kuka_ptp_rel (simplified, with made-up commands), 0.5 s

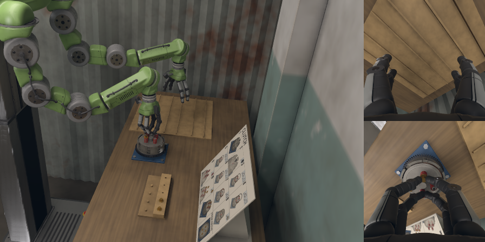R joints -26 10 37 71 111 152 89, 516 -6 101, 7 -6 -100, 62 78 0, 5, tips 18 -11 146, 18 10 147, -18 6 145, -18 -6 145. L joints 16 19 54 32 49 -133 -12, 593 342 122, 0 0 -100, -71 71 0, 126, tips 18 76 146, 18 -76 146, -18 -71 147, -18 72 147. Torso joints 775. Base. Camera 716 -1354 975, -4 86 -51, 99 9 8

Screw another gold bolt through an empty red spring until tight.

R: PTP_REL {A1 0.40, A2 -2.84, A3 4.69, A4 -2.14, A5 9.73, A6 -7.74, A7 -36.99}
R: GRIP(12.4)
R: SET_thumb({thumb_x 0.1, thumb_y -10.6, thumb_z 3.2})
R: SET_index({index_x 0.0, index_y 15.3, index_z 5.5})
R: SET_middle({middle_x 0.0, middle_y 10.9, middle_z 4.4})
R: SET_ring({ring_x 0.0, ring_y -10.9, ring_z 4.4})
L: PTP_REL {A1 0.06, A2 -0.11, A3 0.10, A4 0.06, A5 0.06, A6 -0.05, A7 -0.02}
